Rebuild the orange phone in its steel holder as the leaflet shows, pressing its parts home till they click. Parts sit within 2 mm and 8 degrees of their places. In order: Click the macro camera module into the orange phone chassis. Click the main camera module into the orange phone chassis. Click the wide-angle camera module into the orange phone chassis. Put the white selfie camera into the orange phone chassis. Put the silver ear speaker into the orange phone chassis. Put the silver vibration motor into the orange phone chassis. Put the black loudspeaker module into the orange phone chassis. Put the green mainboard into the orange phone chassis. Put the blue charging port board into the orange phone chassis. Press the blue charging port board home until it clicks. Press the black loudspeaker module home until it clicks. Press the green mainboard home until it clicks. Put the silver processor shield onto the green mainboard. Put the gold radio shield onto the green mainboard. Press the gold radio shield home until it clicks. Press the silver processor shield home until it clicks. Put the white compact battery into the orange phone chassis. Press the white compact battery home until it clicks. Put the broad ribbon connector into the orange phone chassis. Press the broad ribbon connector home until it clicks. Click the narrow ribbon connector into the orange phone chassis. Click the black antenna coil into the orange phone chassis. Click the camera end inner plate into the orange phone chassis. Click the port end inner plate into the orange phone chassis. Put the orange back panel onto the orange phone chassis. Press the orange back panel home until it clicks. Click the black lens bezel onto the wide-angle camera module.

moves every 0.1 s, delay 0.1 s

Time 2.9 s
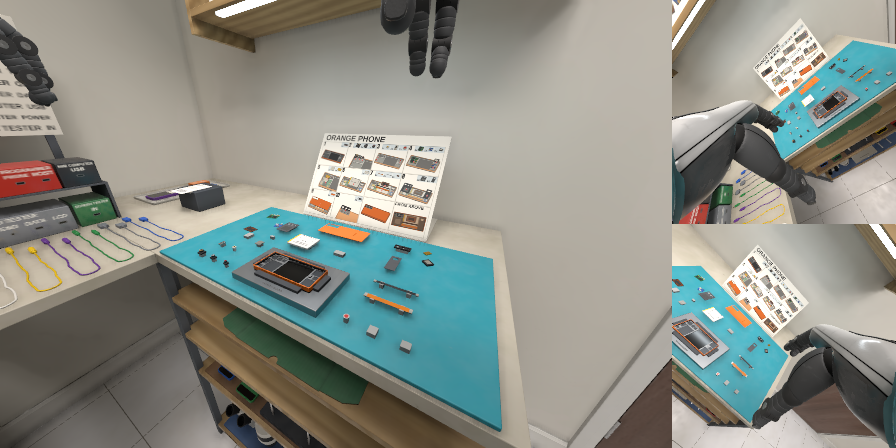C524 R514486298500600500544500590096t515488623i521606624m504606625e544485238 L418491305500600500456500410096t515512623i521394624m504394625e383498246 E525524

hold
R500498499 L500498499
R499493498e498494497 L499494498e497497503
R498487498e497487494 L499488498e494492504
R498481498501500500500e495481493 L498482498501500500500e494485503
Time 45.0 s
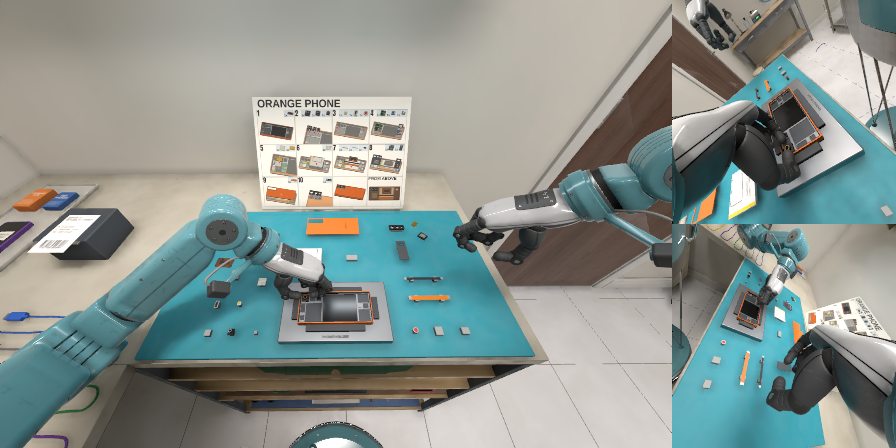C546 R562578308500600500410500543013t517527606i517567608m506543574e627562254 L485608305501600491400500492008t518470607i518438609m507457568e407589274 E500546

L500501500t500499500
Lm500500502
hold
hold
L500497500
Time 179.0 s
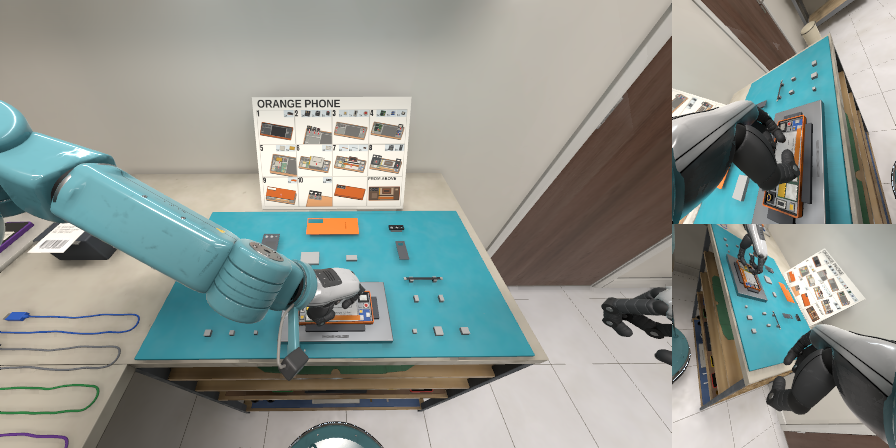C546 R598582276499600499438500579012t517528607i517566608m506544574e623554190 L500601296500600501418501443008t517469606i518437608m506457574e415526299 E500546

R475514542500515501500t500503500e520488540 L455491507499504500500t500503500i499497500e451486470
R473516546500517502500t500499499i500498499e520486549 L448494508499504500500e446487464
R472515546500517502500t500504497i501494497m500500498e518482555 L447493507500504500500e447492457
R470517543500516502500t500501500i500499500m500500501e513482560 L448493507500504500500e448504452
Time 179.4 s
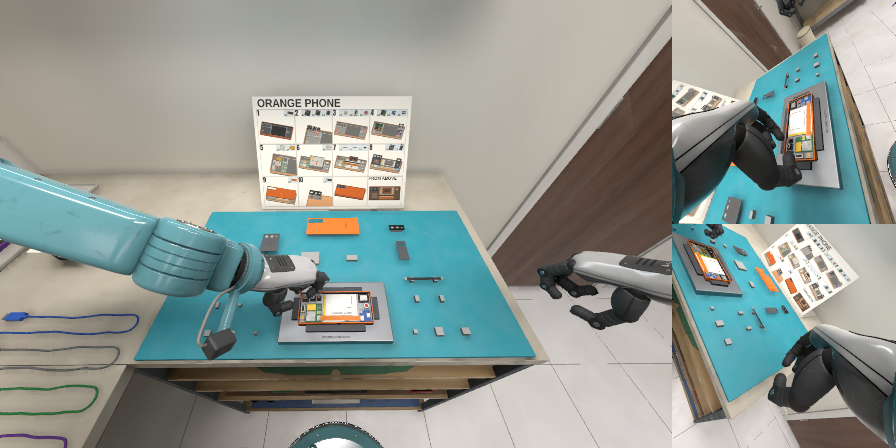C546 R588588293497600498457501590006t518531606i518562607m506544574e632547206 L481597298500600500415501447013t518473606i517433608m506457574e396519288 E500546

R466519540500516502500t500503499i500496499m500500499 L448494508500504500500e452515449
R462521534501517502500t500499502i499503502m500500501 L448494508500504501500e456523447
R459523528501517502500t500499501 L448494507499504501500
R459525524501516502500 L449494506499504501500
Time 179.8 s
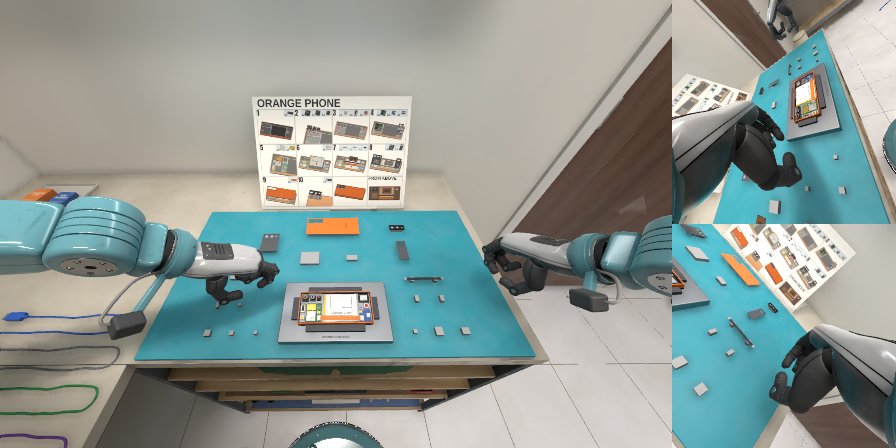C546 R574596309494600498479501598003t518533606i518560607m506543574e636540232 L459594301501600501412501452013t518473606i517433608m506457574e375524266 E500546

R463527522501515502500i500501500 L453495507500504501500
R474525518501512502500 L461496506500503501500
R485522511501507501500 L471497504499503501500
R494513505 L484498502
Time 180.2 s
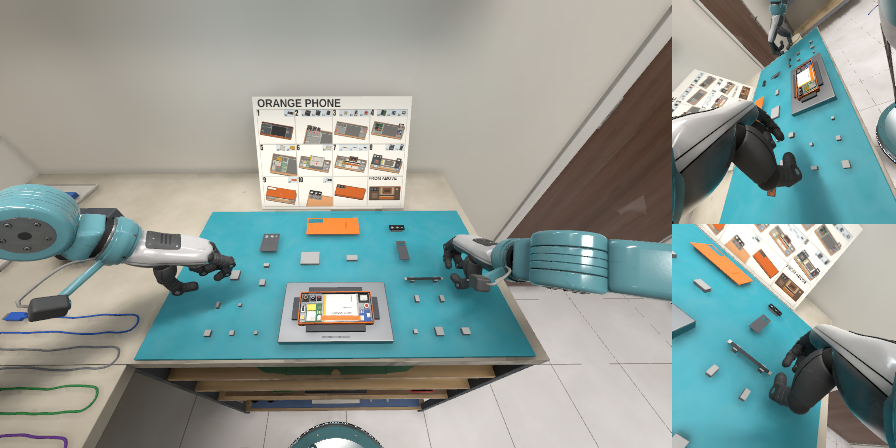C546 R561606317491600500498500600005t518533606i518561608m506544574e629538259 L441592304501600500410501456013t518473606i517433608m506457574e367532248 E500546

R499505502500501500500
hold
hold
R500504499
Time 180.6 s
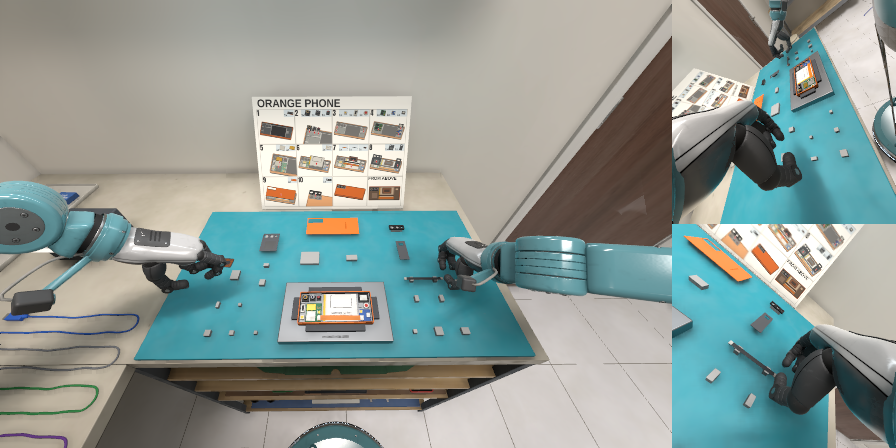C546 R560609318491600500500500600005t518533606i518561608m506544574e628540262 L439592304500600500409500458013t518473606i517433608m506457574e366533246 E500546

R499508499
R499509499
R500507500
R500505500
